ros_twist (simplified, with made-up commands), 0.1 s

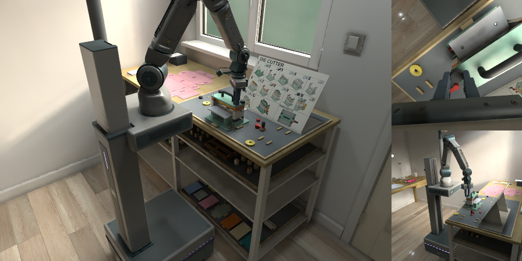R 406 -160 163, -1 0 -100, 52 85 0, 23. Base. Camera -490 -985 738, 53 67 -52, 78 -63 -2

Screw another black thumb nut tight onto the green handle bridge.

twist: {linear: {x: -0.006, y: -0.003, z: -0.008}, angular: {x: 0.00, y: 0.00, z: -1.64}}
gripper: {position: 0.000}
cmd_vel: {linear: {x: 0.000, y: 0.000}, angular: {z: 0.00}}
